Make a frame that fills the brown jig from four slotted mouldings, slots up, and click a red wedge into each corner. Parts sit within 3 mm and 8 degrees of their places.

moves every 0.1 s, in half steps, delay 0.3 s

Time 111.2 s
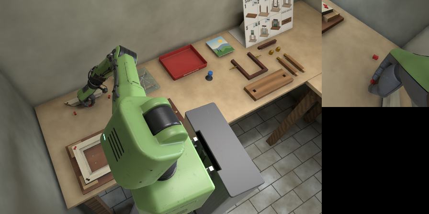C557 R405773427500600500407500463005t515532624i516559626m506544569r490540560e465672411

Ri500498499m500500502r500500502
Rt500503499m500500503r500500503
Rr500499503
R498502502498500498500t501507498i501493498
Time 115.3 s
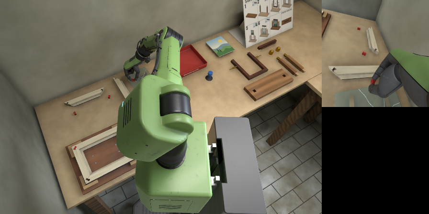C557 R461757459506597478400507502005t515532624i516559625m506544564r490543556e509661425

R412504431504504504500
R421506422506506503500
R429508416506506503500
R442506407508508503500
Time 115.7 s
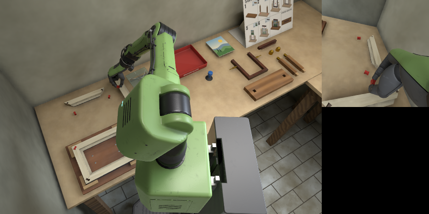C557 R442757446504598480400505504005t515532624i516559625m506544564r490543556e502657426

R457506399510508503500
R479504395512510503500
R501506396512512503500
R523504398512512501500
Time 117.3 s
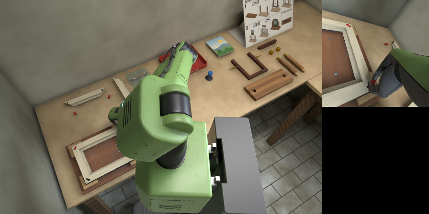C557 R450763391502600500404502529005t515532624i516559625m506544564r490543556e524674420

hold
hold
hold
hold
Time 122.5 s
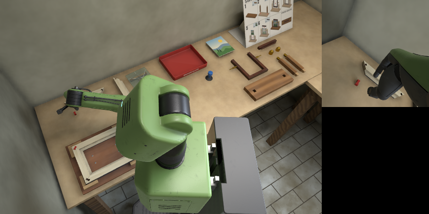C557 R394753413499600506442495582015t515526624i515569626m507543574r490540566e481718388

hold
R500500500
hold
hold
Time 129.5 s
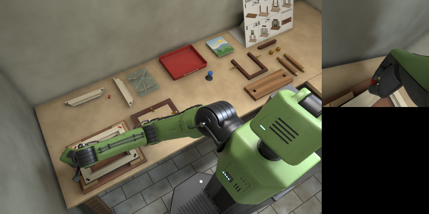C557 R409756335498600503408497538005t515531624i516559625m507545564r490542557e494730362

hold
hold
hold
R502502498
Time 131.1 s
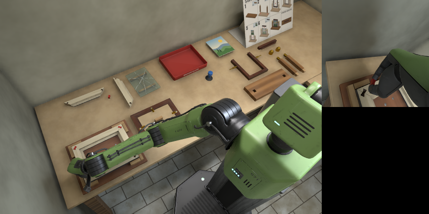C557 R417759327498600502405498532005t515531624i516559625m507545564r490542557e499731361

hold
hold
hold
R498506498
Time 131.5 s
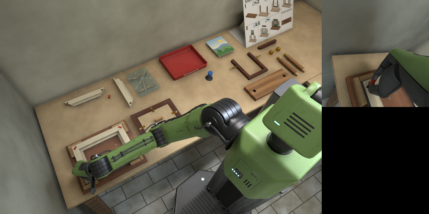C557 R421762325499600500405499531005t515531624i516559625m507545564r490542557e502733362

R498510498500500498500
R498512498
R500510498
R500510498
R500508498
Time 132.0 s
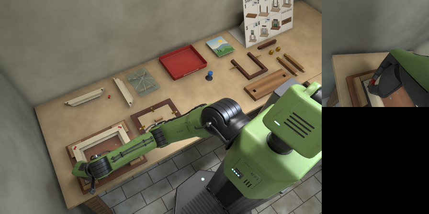C557 R420763325500600500405500531005t515531624i516559625m507545564r490542557e502733361

R500508500
hold
R500506498
hold
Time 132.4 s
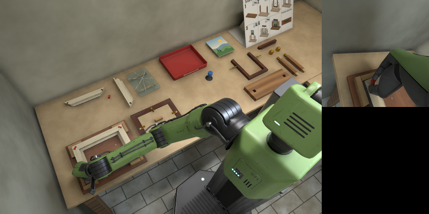C557 R420765325500600500405500531005t515531624i516559625m507545564r490542557e502734361

hold
hold
R500502498
R502500498
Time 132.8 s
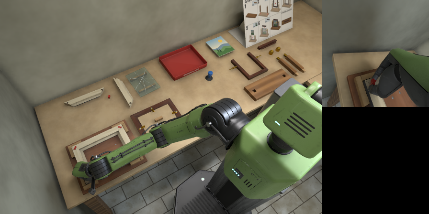C557 R420765325500600500405500531005t515531624i516559625m507545564r490542557e502734361

R500498498
R500496500
hold
hold
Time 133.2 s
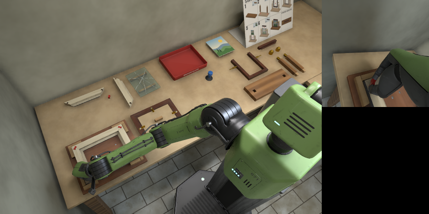C557 R421765325500600500405500531005t515531624i516559625m507545564r490542557e502734361

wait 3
R502504498500500498500
R502506498
R500508498
hold
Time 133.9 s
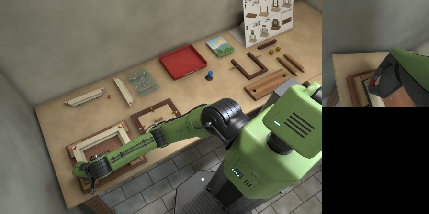C557 R420764325500600500405500531005t515531624i516559625m507545564r490542557e502734361

R500506498
hold
R500506498
hold
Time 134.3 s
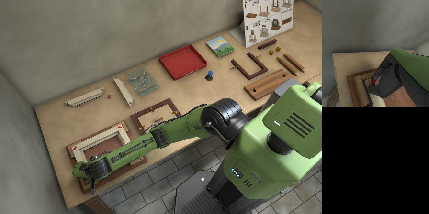C557 R421765325501600500405501531005t515531624i516559625m507545564r490542557e502734361

hold
R500502500
R500500500
R500498498
R500498498
R500498498
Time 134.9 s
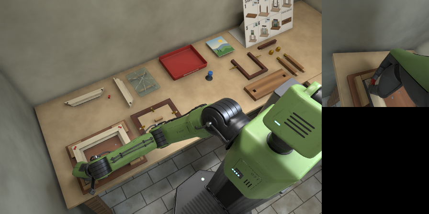C557 R421765325501600500405501531005t515531624i516559625m507545564r490542557e502734361

hold
hold
hold
R500502500500502500500
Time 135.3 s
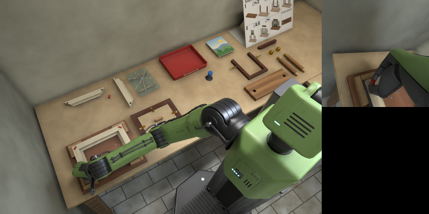C557 R421764325501600500405501531005t515531624i516559625m507545564r490542557e502734361

hold
R502506498498502500500
R502508498
hold
R500506500
hold
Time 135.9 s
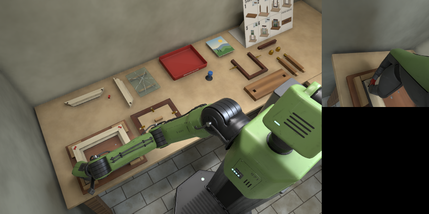C557 R421764325501600500405501532005t515531624i516559625m507545564r490542557e502734361

R500506498
hold
hold
hold
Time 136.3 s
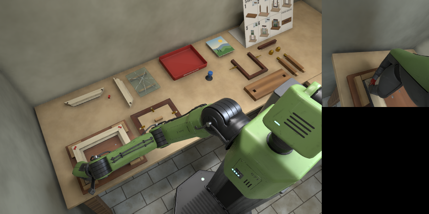C557 R421765325501600499405501532005t515531624i516559625m507545564r490542557e502734361

R500502498
R500500498
R500498500
R500496500
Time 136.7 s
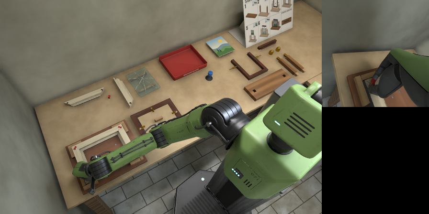C557 R421765325501600499405501532005t515531624i516559625m507545564r490542557e502734361

hold
hold
hold
hold
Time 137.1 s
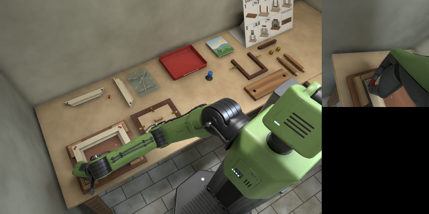C557 R421764325501600500405501533005t515531624i516559625m507545564r490542557e502734361

R500504498502498500500
R500506498
R500508498500500500500
hold
R500506498
hold
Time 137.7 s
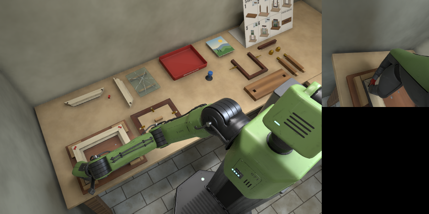C557 R421764325501600500405501532005t515531624i516559625m507545564r490542557e502734361

R500504498
Rt502507499r500501499
hold
hold
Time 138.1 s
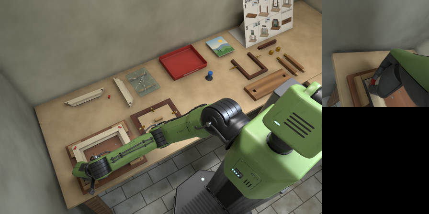C557 R420765325501600500405501532005t515531624i516559625m507545564r490542557e502734361

Rt500503499i500497499
Rt499500500i500499500r500499501
Rt499498500i500501500
Rt500497500i500503500
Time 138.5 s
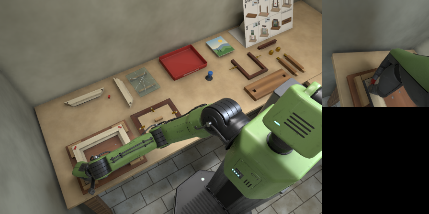C557 R420765325501600500405501532005t516531625i516559625m507545564r490543556e502734361

hold
hold
Rt500501500i500503500m500498503r500499503
Rm500498504r500499505
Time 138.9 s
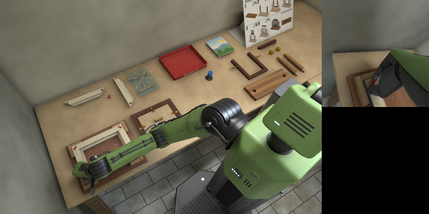C557 R420765325501600500405501532008t515529625i516560625m507545564r490542557e502734361

R500498498t499497500i499506500m499499508r500498506
R500488498t500497500r500499506
R502476496
R502464496502500502500m500500502
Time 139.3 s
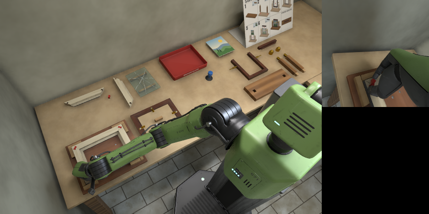C557 R420765325501600500405501532010t515528625i516563625m507543565r490541559e502734361

R500468498m500501502
R500484498
hold
Rm500500501
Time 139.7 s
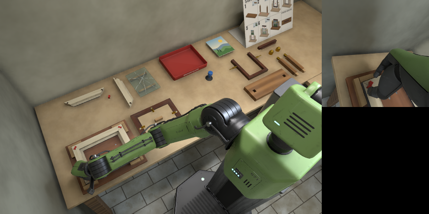C557 R421760325500600501405500532015t515526625i515568625m506543572r490540565e501733361

hold
B500500495
B500500482
B500500463
R500502502500502500500 B500500447
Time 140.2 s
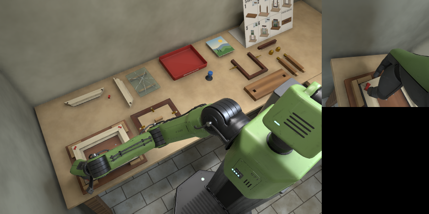C557 R420758325500600501405500532015t515526625i515569625m506543574r490540565e500732361

B500500439
B500500440
B500500447
B500500461
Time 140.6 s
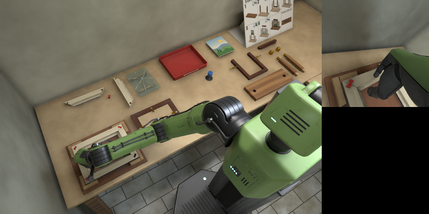C557 R422758340500600501409500541015t515526625i515569625m506543574r490540565e504732369

B500500480
hold
R500502496
R500502496
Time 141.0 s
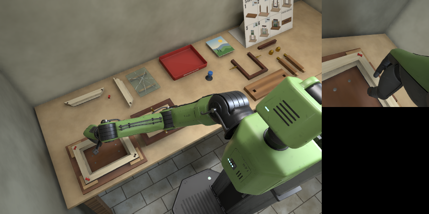C557 R427758367500600501417500555015t515526625i515569625m506543574r490540565e513732381

hold
hold
R500502498500500500500
R500496498e498492500
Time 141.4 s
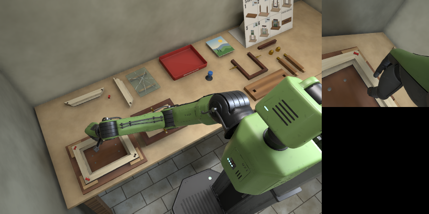C557 R427758368501600501417500556015t515526625i515569625m506543574r490540565e513732382

R500482498e498480500
R500472500e498468500
R500474500e498468500
R500486498
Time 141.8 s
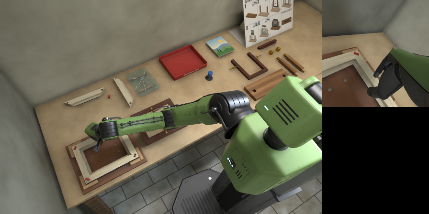C557 R427757367501600501417500556015t515526625i515569625m506543574r490540565e513732382

hold
hold
hold
hold
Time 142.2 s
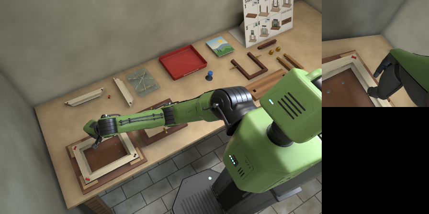C557 R427752368500600501417500556015t515526625i515569625m506543574r490540565e513726382

R500504518502508500500
R496508543502516500500
R493512565504524500500
R495512581504530500500
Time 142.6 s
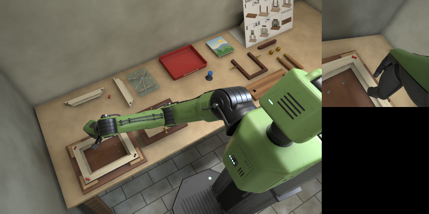C557 R427752368500600501417500556015t515526625i515569625m506543574r490540565e513727382

R495512589506534499500
R496512595506536499500
R496512597506536499500
R500510598506536499500
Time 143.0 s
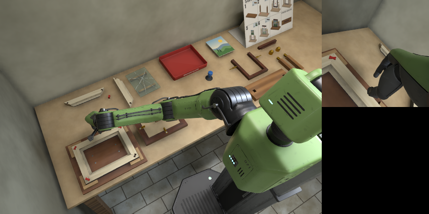C557 R426754383501600503430499571015t515526625i515569625m506543574r490540565e512723387

R502510600506536499500
R504508600506536501500
R506508600506536501500
R511508601504536502500
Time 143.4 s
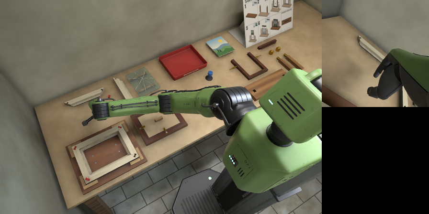C557 R425756403503600506451496587015t515526625i515569625m506543574r490540565e510718393

R514510599504536504500
R518516595502536504500
R518526575500530504500
R519534555498524504500
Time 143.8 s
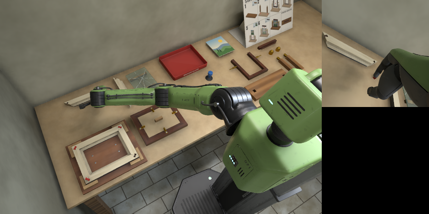C557 R426757422504600508473493596015t515526625i515569625m506543574r490540565e506712397

R517532535498518504500
R512524523500512502500
R507514511500506502500
R502506504
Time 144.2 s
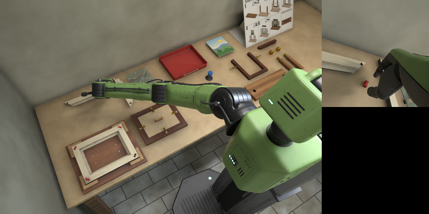C557 R431763440503600507497493600015t515526625i515569625m506543574r490540565e503708399

hold
hold
R492510501496500500500
R486520503492500503500
R488528501492500503500
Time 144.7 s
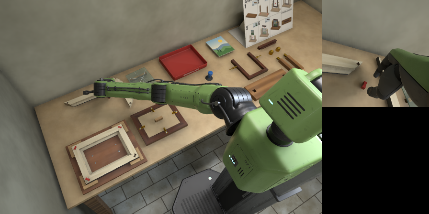C557 R432765442503600507502493600015t515526625i515569625m506543574r490540565e503708398

R492530499494500503500t500505500i500496500
R496526500494500503500t500506500
R498520500i500495500
R498512500t499505500i500495500
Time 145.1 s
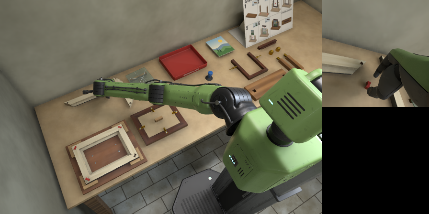C557 R430769443502600503502497600015t515526625i515569625m506543574r490540565e500706396

Rt500503500i501495500
Rt500504499i500497499
Rt501508498i501493498m500500497r500501498
Ri501493498r500500497
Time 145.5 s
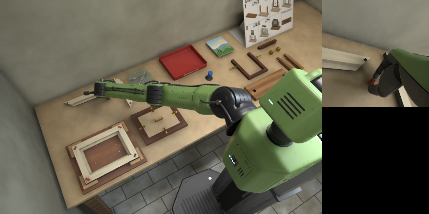C557 R430772442501600500502500600008t515531625i515564625m506543574r490540565e498706395

Rm500500497
Rt501508498i501493498m500500497r500500497
Rm500500497r500500497
Rm500500497
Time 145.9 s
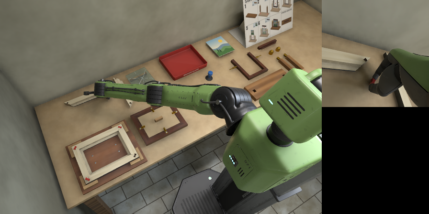C557 R430773442500600500502500600004t515534624i516561625m506544572r490541564e498706395

Rm500500497r500500497
hold
Rm500500497r500501498
R498504500
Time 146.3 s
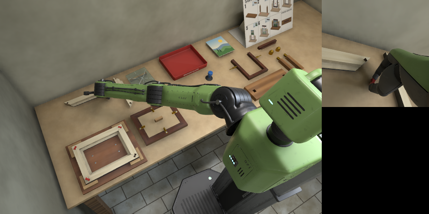C557 R430773442500600500502500600003t515534624i516561625m506544569r490540561e498706395

R498504502
Rm500501498r500501499
R498502500500500500500
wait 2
R498490500502500500500
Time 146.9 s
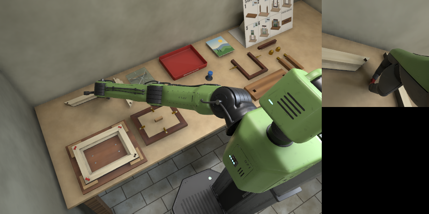C557 R430773443500600500502500600004t515534624i516561625m506544565r490542557e498705395

R498474500504500498500
R496454496508498497500
R495444492510492497500
R492454483514482499500
R491470471514472501500
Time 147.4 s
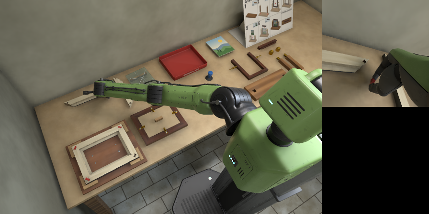C557 R430771443501600501502499600004t515534624i516561625m506545564r490542557e499706396

R495484462514466501500
R498494458512464501500
R502502456510464501500
R504504455510466503500
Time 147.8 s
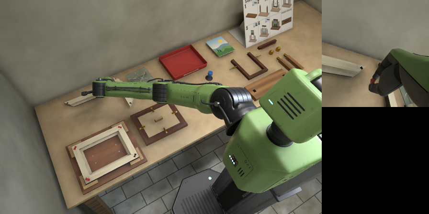C557 R429760439501599511489489599004t515534624i516561625m506545564r490542557e505708400

R506504455508464503500
R510504455508464503500
R512504457508464501500
R514506457506464501500
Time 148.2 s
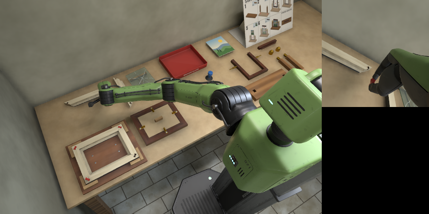C557 R429758431495598519464480591004t515534624i516561625m506545564r490542557e515712406

R514506455506464501500
R516506454506464501500
R518506456504464502500
R520506456504464502500
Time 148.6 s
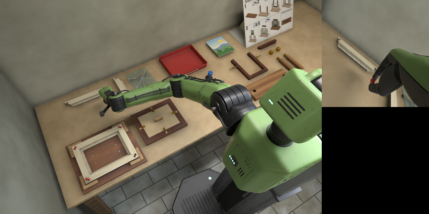C557 R432758423489597523444475579004t515534624i516561625m506545564r490542557e525712412

R522506456504464500500
R522508456504462500500
R522508456504462498500
R525508458502464498500
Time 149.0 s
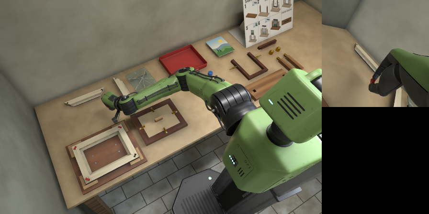C557 R436758413480595523424470558004t515534624i516561625m506545564r490542557e532707419

R525506458502464498500
R525506460502464496500
R525506460501464494500
R525504460501464494500
